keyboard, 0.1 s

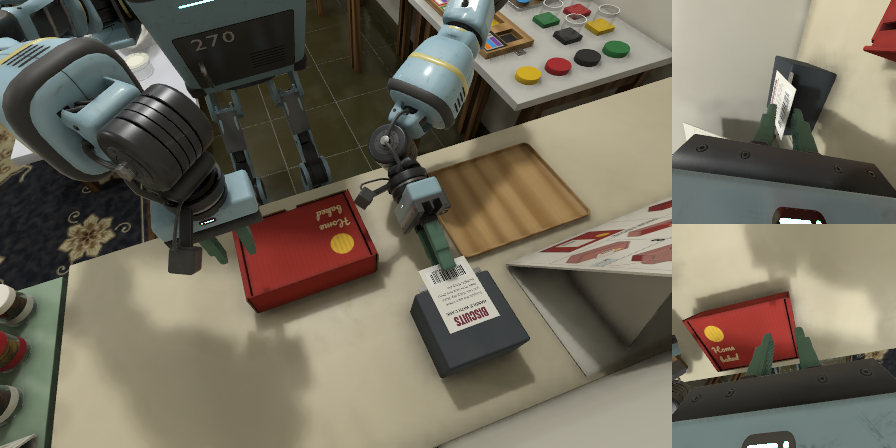R -172 415 230, 1 100 0, -94 1 -33, 30. L 126 489 233, 30 26 -92, -8 97 24, 22. Base. Camera 568, -6 84 54, 100 8 0

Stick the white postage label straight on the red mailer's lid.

L> x22
